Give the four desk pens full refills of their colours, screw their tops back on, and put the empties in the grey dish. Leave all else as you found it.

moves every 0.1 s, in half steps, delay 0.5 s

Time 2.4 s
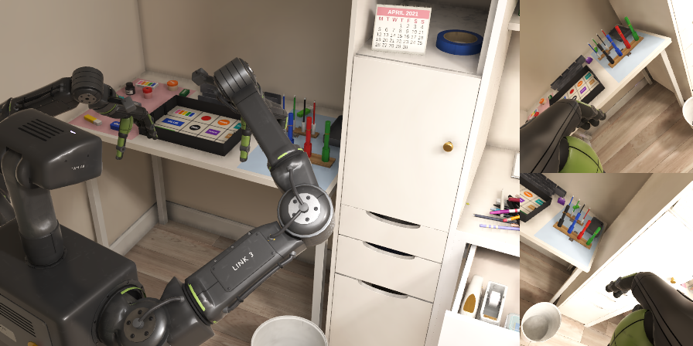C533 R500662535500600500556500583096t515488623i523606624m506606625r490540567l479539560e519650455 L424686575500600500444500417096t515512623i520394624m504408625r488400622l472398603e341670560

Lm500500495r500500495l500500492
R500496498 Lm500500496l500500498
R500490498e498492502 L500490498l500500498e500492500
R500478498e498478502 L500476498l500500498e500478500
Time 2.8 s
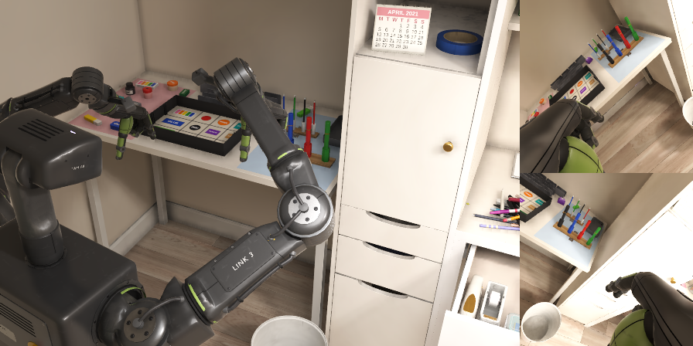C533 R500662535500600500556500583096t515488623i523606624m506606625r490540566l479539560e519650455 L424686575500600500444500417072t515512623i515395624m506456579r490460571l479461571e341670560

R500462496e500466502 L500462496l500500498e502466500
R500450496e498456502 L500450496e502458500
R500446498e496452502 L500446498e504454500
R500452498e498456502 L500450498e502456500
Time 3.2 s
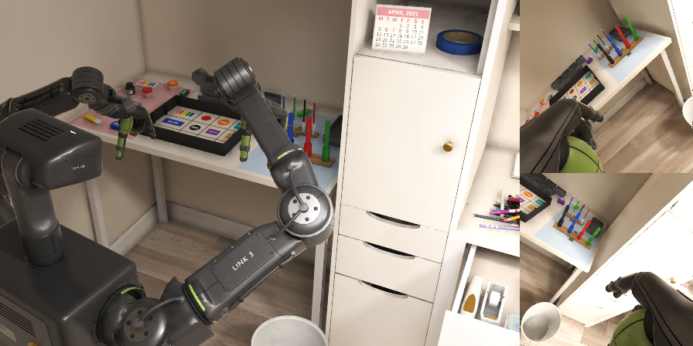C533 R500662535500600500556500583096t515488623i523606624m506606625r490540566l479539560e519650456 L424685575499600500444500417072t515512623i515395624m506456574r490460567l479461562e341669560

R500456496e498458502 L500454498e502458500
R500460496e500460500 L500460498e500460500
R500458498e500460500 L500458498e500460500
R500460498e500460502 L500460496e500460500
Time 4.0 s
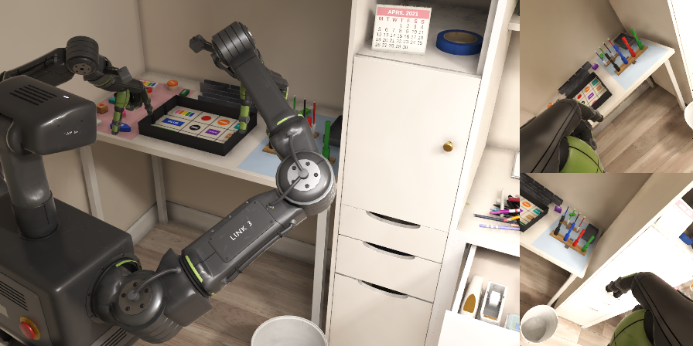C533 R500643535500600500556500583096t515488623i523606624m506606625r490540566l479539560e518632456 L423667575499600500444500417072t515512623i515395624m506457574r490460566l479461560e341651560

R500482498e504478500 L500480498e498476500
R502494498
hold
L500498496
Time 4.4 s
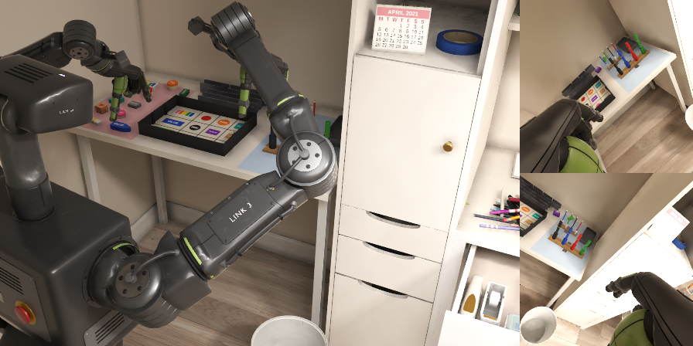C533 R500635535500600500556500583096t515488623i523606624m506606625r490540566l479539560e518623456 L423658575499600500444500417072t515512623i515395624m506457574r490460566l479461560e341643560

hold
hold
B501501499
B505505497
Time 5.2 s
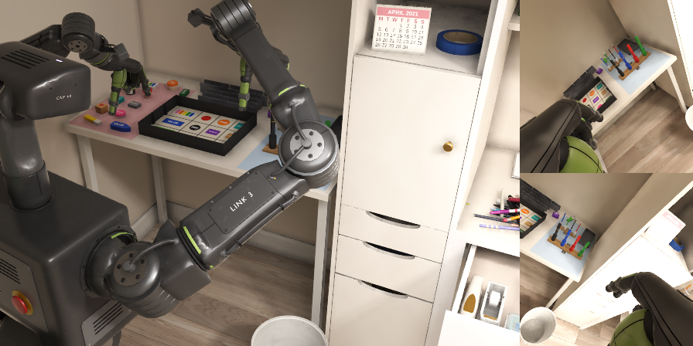C533 R500633535500600500556500583096t515488623i523606624m506606625r490540566l479539560e519620455 L424656575500600500444500417072t515512623i515395624m506457574r490460566l479461560e341640560

B529528484
R498498500 B533532482
B537535480
B540538478
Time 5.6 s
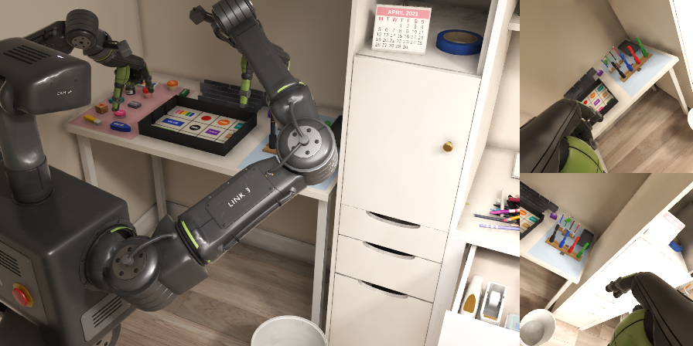C533 R501632541500600501558500582096t515488623i523606624m506606625r490540566l479539560e518620461 L425656582499600500442500418072t515512623i515395624m506457574r490460566l479461560e342640570

B544541476
L500498500 B547544474
B549546473
B550548472
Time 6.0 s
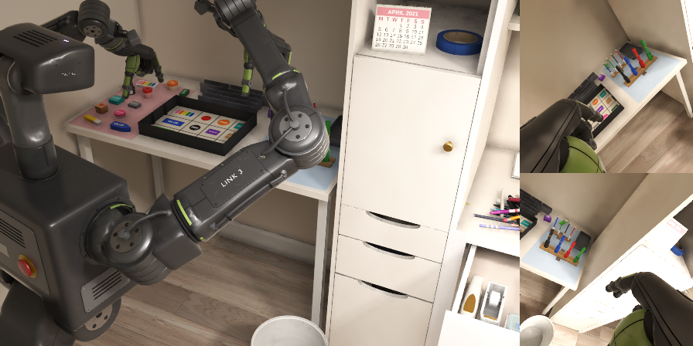C533 R502633555500600500562500578096t515488623i523606624m506606625r490540566l479539560e515620474 L429656600499600500438500422072t515512623i515395624m506457574r490460566l479461560e346640592

B552549472
B553550471
B553550471
B553550471
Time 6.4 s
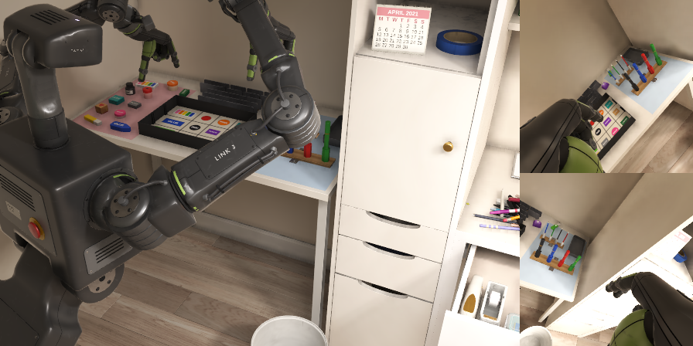C533 R506633574500600500568500573096t515488623i523606624m506606625r490540566l479539560e513620493 L437656625499600500432500427072t515512623i515395624m506457574r490460566l479461560e353640623

B553549471
B552548471
B550547472
B548546474
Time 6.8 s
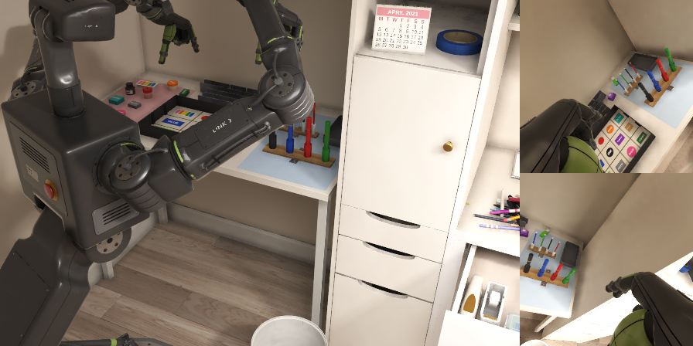C533 R512633596500600500574500567096t515488623i523606624m506606625r490540566l479539560e512620514 L447656653500600500426500433072t515512623i515395624m506457574r490460566l479461560e364640658

B546543475
B543540477
R499498494500500500500 B539537478
B535534480
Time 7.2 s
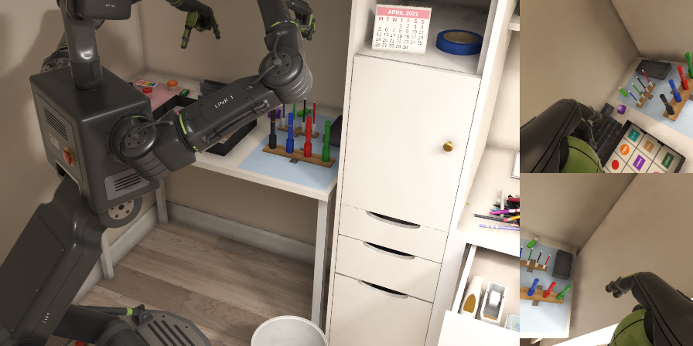C533 R520633617500600500580500561096t515488623i523606624m506606625r490540566l479539560e513620535 L461656679500600500420500439072t515512623i515395624m506457574r490460566l479461560e378640691

B532531482
B528527485
B523522488
B518518490
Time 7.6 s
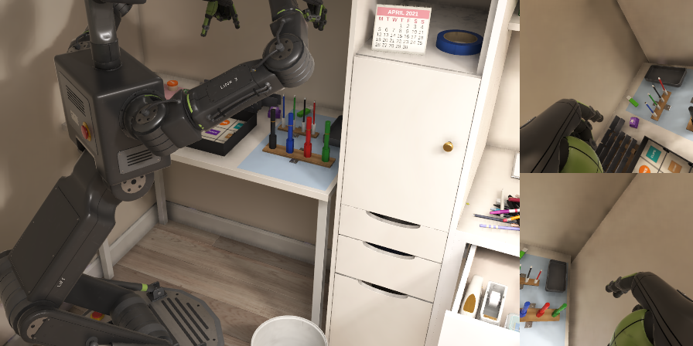C533 R528633634500600500584500555096t515488623i523606624m506606625r490540566l479539560e515620552 L473656700499600500416500445072t515512623i515395624m506457574r490460566l479461560e391640717

B513513492
B509508495
hold
hold
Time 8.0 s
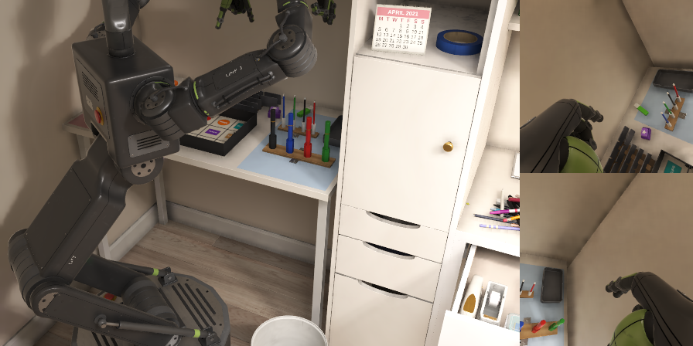C533 R534633645500600500586500551096t515488623i523606624m506606625r490540566l479539560e517620564 L482656713500600500414500449072t515512623i515395624m506457574r490460566l479461560e401640735

hold
hold
hold
hold
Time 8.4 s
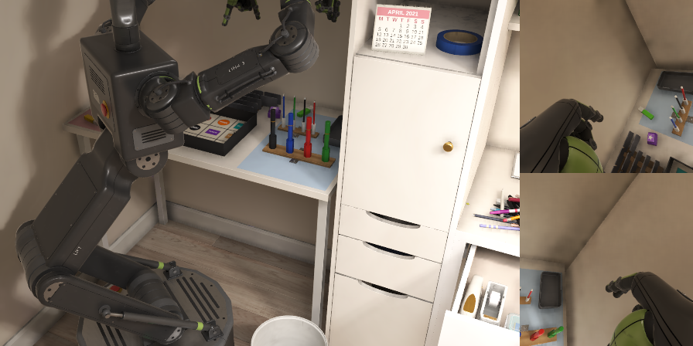C533 R536633648500600500587500549096t515488623i523606624m506606625r490540566l479539560e518620567 L485656717500600500413500451072t515512623i515395624m506457574r490460566l479461560e405639740

hold
hold
hold
R492514503t500510501i500486501m500489500 L490518499500506500500t500490501i500515501
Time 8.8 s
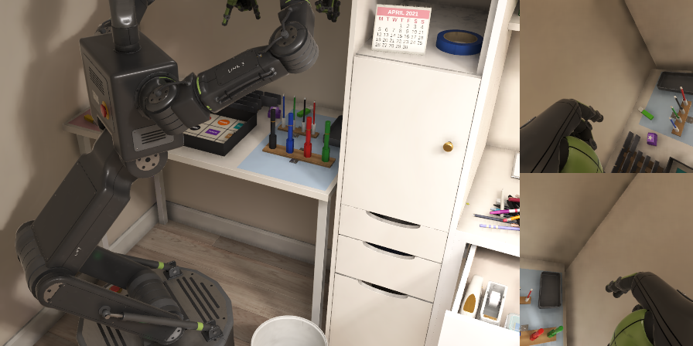C533 R536632647500600500587500549096t515488623i523606624m506606625r490540566l479539560e518620568 L485656717500600500413500451072t515512623i515395624m506457574r490460566l479461560e405640740

R485536510t500512501i500485501m500488500 L478542502500514500500t500488501i500516501
R474564521t500514501i500488500m500488500 L466570506500522500500t500486501i500514501
R467582528t500512500i501489500m500488500 L456586507500528498500t500488500i500513500
R461596530t500512500i501488500m500488500 L453596507500532498500t500487500i500513500
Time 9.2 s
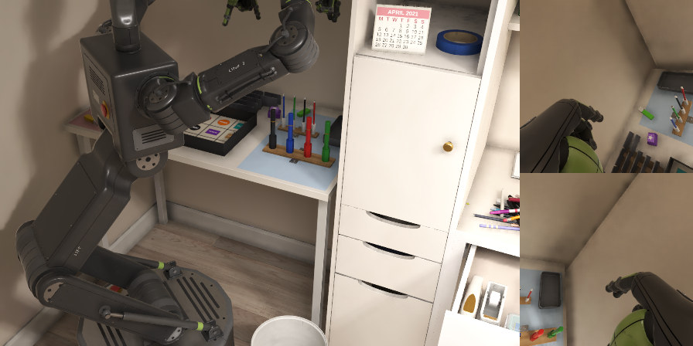C533 R536633648500600500587500549096t515488623i523606624m506606625r490540566l479539560e518620568 L485656717499600500413500451072t515512623i515395624m506457574r490460566l479461560e405640740

R459598531t500512500i500488500m500488500 L454592505500530500500t500488500i500511500
R459600531t500511500i500488500m501488500 L464572502500524500500t500489500i500512500
R461600530t500510500i500495500m501489500 L478548500500516500500t500490500i500512500
R461600532t500508500i500496500m500495500 L490522499500508500500t500491500i500508500
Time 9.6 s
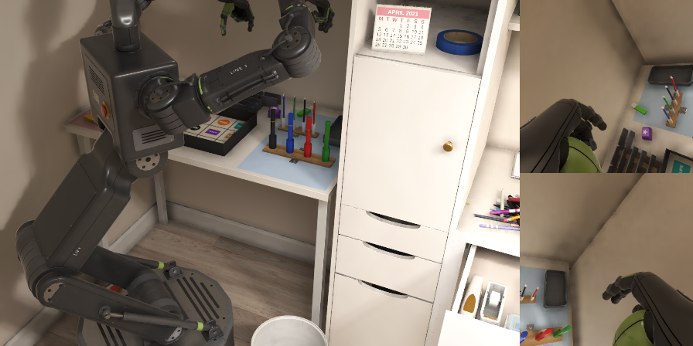C533 R531645652500600500587500549070t515504625i523587625m506590625r490540566l479539560e520625569 L479670718500600500407500464045t515496625i515415626m506457574r490460566l479461560e393649743

R463598530t500503500m500496500 Lt500490500i500506500
R463594530t500501499i500497499 Lt500499500i500502500
R465584526500504500500t501512497i499493498m500492498r500501498l500501498 Lt501490497i502514496m500500499r500500498l500499498
R476558517500522500500t500501500i500500501m500499500r500501500l501500500 Lt500496500i500501500m500499500r500500499l500500499
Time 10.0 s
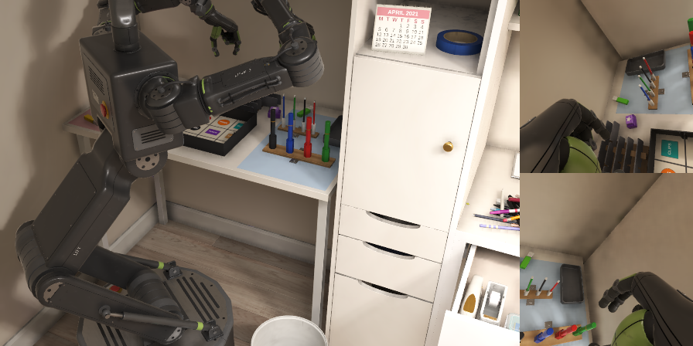C533 R523667659500600500587500550041t515518625i524573626m507575625r490540566l479539560e523633574 L471686719500600500402500482023t515482625i515431626m506457574r490460566l479461560e378656742

R487532508500544500500i500502501m500502500l500500501
R492516503500572500500r500500501e474482573 Lt499502501i499497501m500500501r500500501
R494510501500592500500e457448583 Lt499499500i499498500
R496502500500600498500e439422585 Lt500499500
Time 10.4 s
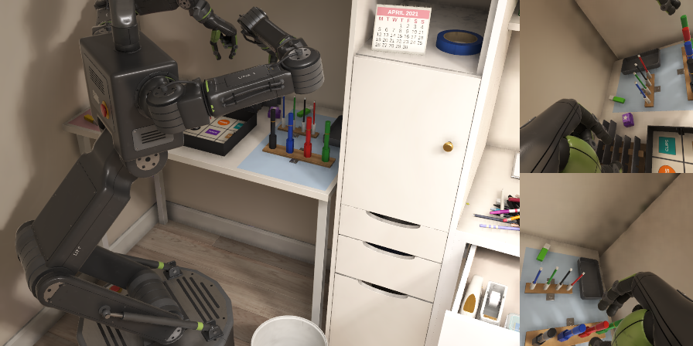C533 R515688666500600500587500549029t515525623i524569624m507569625r490540566l479539559e524642583 L471687719500600500401500483011t515473624i516439625m506457574r490460566l479461560e378656741

R498500500500600498500e434432580 L498498498
R500500500500600498500 Li500499500
R498502500500602500500e475540561
R498506498500602500500e476542555
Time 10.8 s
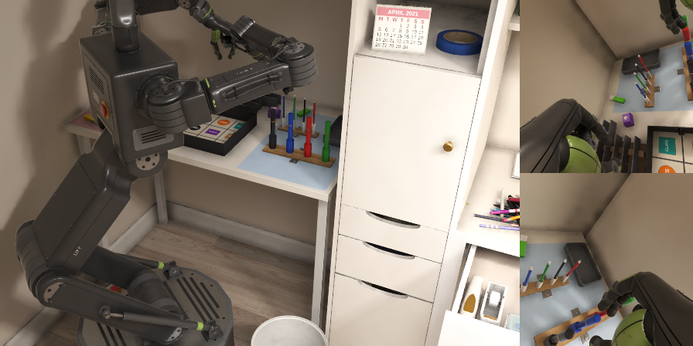C533 R513693668499600500600501502033t515523624i524571625m507571625r490541566l478539560e519638598 L471687719500600500402500483009t515471624i515439625m506456575r490460566l478461559e378656741

R498506498500600500500e464512552
R498502498500600498500e459494545
R496500498500600500500e462496538
R496502500502600500500e471504529
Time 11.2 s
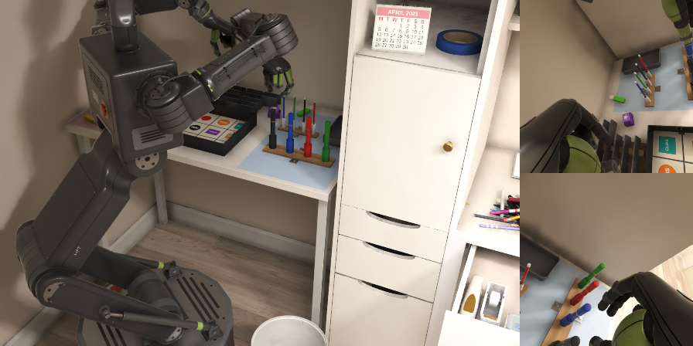C533 R512694669500600500574500433033t515523624i524571625m507571625r490540566l478539560e509633613 L471687719500600500402500483008t515470624i515437625m506456575r490460566l478461559e378656742

R498504500502600500500e486516520
R498504500502600500500
R498504498500600500500e536542478
R498506496500600502500e558550457
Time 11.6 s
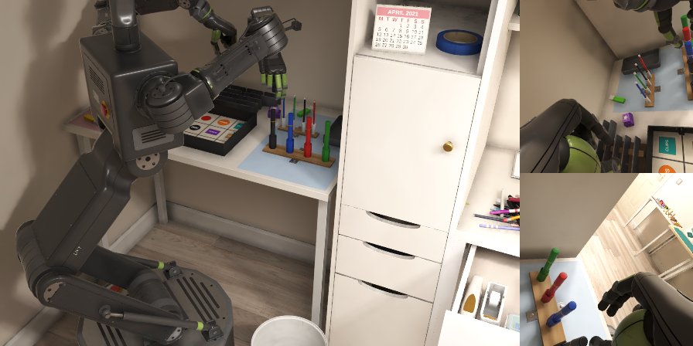C533 R512696669500600499508499400033t515523624i524571625m507571625r490540566l478539560e501634622 L471687719500600500402500483008t515470624i515437625m506456575r490460566l478461559e378656741

R498506496500600502500e564548441
R498504496500602500500
R496504498500602500500
R496504498500602500500
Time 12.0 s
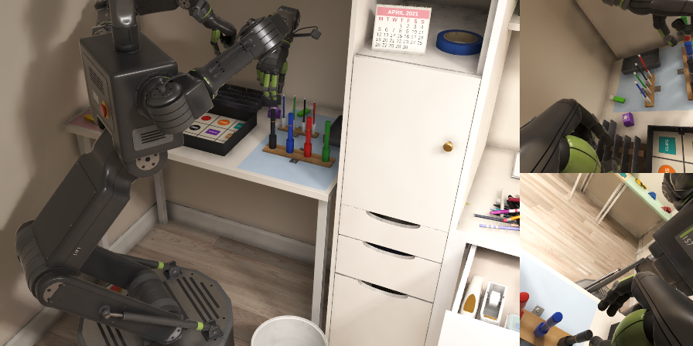C533 R512697670501600500438500421033t515523624i524571625m507571625r490540566l478539560e503639622 L471687719500600500402500483008t515470624i515437625m506456575r490460566l478461559e378656742

R496506498500596500500
R496516498502566500500
R494528501502532500500
R494538503500512500500
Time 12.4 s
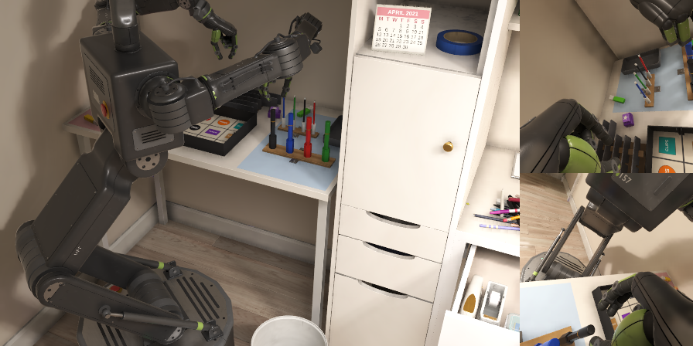C533 R511699670500600500401500485033t515523624i524571625m507571625r490540566l478539560e516645607 L471687719500600500402500483008t515470624i515437625m506456575r490460566l478461559e378656741

R496544500
R498544498
R498536496
R498522496
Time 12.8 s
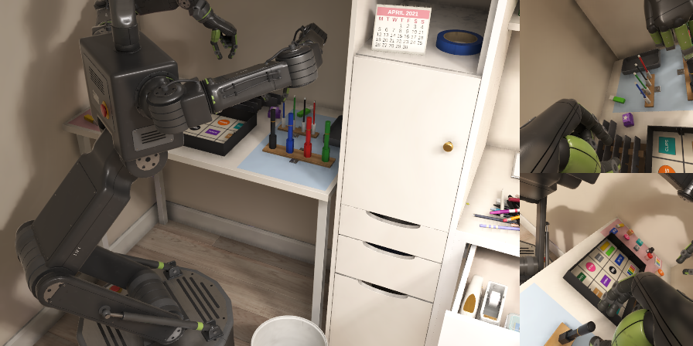C533 R511702670500600500406500534033t515523624i524571625m507571625r490540566l478539560e522644593 L471687719500600500402500483008t515470624i515437625m506456575r490460566l478461559e377656741

hold
R500498498
hold
hold
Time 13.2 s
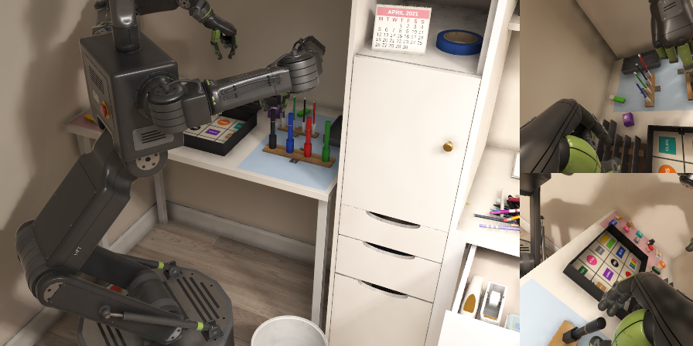C533 R510712671499600499407500536033t515523624i524571625m507571625r490540566l478539560e522648594 L471687719500600500402500483008t515470624i515437625m506456575r490460566l478461559e378656741

hold
R500496496 L500496496
R499496494 L499496494
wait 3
R496498500500498500500t500506500i500495500m500496500
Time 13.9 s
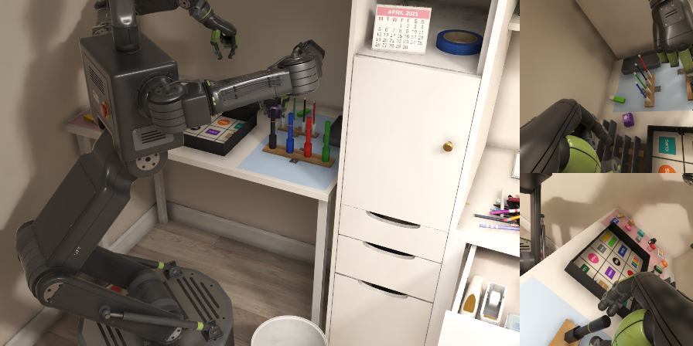C533 R510713671500600500406500535033t515523624i524571625m507571625r490540566l478539560e522649594 L471687719500600500402500483008t515470624i515437625m506456575r490460566l478461559e378656741

R494498503500496500500
R494498503502496500500t500505500i500495500m500496500
R498498500502496500500t500504500i500494500m500495500
R500498496500496500500t500504500i500495500
R500498496500494500500t500504500i500494500m500495500
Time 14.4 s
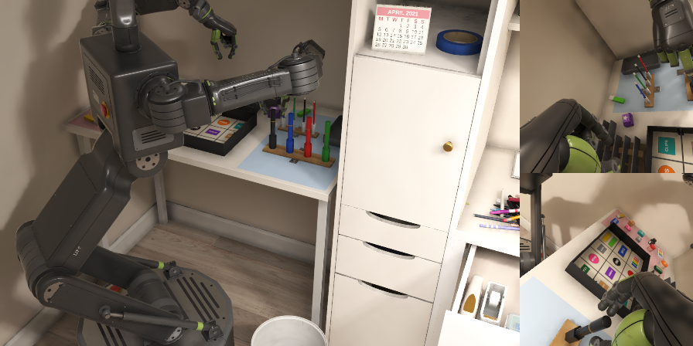C533 R510712670500600500406500535033t515523624i524570625m507571625r490540566l478539560e522649594 L471687719500600500402500483008t515470624i515437625m506456575r490460566l478461559e378656742

R500498496500488500500t500504500i500494500m500495500
R500496496500474500500t500504500m500495500
R500496496500438500500t500504500m500495500
R500498496500402498500t500506498i499496498m500498499r500500499l501500499
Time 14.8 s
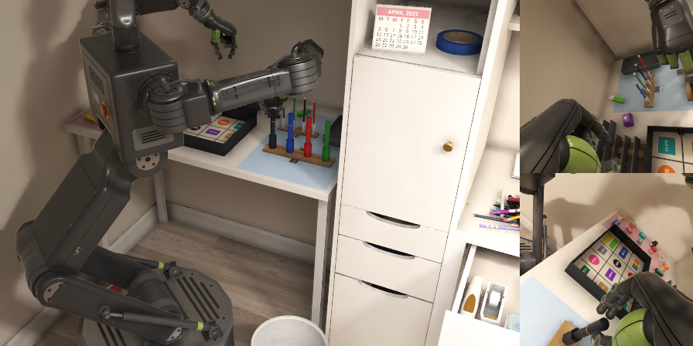C533 R509712671500600500405500532019t515530624i524563626m507565625r490540566l478539560e522649595 L471687719500600500402500483008t515470624i515437625m506456575r490460566l478461559e378656741

R498498496500384500500t501517493i498491496m499494496r500500497l501500498e443528601
R498498496500380500500t502527488i497486494m499489494l501500497e440532593
R497498494500380500500t501528487i497486494m499488494r500500497
R495496494500380500500m500488494r500500497l500500497e448480560
